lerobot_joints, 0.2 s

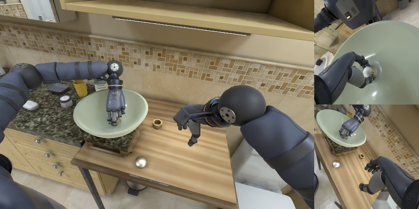R joints 115 65 -86 125 102 -71 21, 428 -177 1133, 1 0 -100, 73 68 0, 47, tips 15 15 124, 21 78 125, 4 78 125, -13 79 122, -27 80 110. L joints 95 38 -94 86 132 -95 -98, 471 151 997, 0 -2 -100, 83 56 -1, 30, tips 16 -24 124, 24 -68 125, 6 -69 125, -11 -43 56, -22 -42 51. Torso joints 666. Camera 107 -207 1481, 72 31 -62, 44 -89 7
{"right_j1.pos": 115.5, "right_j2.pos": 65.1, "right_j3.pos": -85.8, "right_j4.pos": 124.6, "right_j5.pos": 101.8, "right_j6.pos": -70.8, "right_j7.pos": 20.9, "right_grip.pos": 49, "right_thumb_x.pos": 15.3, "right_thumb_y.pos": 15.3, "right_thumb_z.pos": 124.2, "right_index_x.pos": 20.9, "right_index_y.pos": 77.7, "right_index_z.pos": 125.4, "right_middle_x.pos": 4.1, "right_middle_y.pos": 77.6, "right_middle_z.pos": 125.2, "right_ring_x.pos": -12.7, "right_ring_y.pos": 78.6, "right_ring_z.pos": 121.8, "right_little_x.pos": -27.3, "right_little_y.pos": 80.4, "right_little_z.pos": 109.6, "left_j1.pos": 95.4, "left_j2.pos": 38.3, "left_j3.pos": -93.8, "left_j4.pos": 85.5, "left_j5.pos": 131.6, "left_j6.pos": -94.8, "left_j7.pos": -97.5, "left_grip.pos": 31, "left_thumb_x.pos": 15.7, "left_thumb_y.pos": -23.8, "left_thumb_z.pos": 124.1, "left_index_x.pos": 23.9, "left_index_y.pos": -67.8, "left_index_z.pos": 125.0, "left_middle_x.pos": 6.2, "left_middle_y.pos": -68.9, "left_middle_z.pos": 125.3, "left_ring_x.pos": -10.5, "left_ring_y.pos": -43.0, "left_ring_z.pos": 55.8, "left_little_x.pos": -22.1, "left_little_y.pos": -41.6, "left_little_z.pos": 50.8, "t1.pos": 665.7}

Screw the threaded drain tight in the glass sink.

{"right_j1.pos": 115.0, "right_j2.pos": 65.5, "right_j3.pos": -86.1, "right_j4.pos": 125.3, "right_j5.pos": 101.2, "right_j6.pos": -70.2, "right_j7.pos": 21.0, "right_grip.pos": 49, "right_thumb_x.pos": 15.1, "right_thumb_y.pos": 14.7, "right_thumb_z.pos": 124.0, "right_index_x.pos": 20.9, "right_index_y.pos": 77.9, "right_index_z.pos": 125.2, "right_middle_x.pos": 4.1, "right_middle_y.pos": 77.2, "right_middle_z.pos": 125.1, "right_ring_x.pos": -12.7, "right_ring_y.pos": 78.8, "right_ring_z.pos": 121.8, "right_little_x.pos": -27.4, "right_little_y.pos": 80.5, "right_little_z.pos": 109.6, "left_j1.pos": 96.1, "left_j2.pos": 30.0, "left_j3.pos": -96.1, "left_j4.pos": 81.0, "left_j5.pos": 127.8, "left_j6.pos": -107.7, "left_j7.pos": -119.0, "left_grip.pos": 15, "left_thumb_x.pos": 14.7, "left_thumb_y.pos": -45.8, "left_thumb_z.pos": 118.1, "left_index_x.pos": 22.9, "left_index_y.pos": -58.8, "left_index_z.pos": 123.0, "left_middle_x.pos": 6.2, "left_middle_y.pos": -57.9, "left_middle_z.pos": 121.3, "left_ring_x.pos": -10.7, "left_ring_y.pos": -43.3, "left_ring_z.pos": 55.7, "left_little_x.pos": -21.5, "left_little_y.pos": -41.1, "left_little_z.pos": 51.4, "t1.pos": 671.7}
